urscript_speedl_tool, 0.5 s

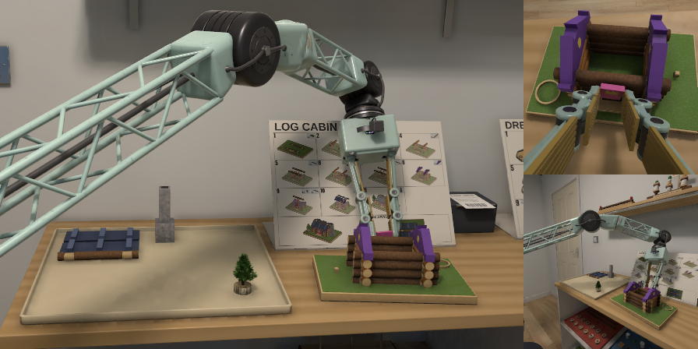R 265 452 1324, 12 82 -56, -99 13 -2, 31. Base. Camera 1355, 1 25 97, 100 -3 0

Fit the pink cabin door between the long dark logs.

speedl(in_tool([-0.001, -0.006, 0.013, -0.18, -0.12, -0.08]), a=5)
rq_move(221)
set_base([0.000, 0.000, 0.000])
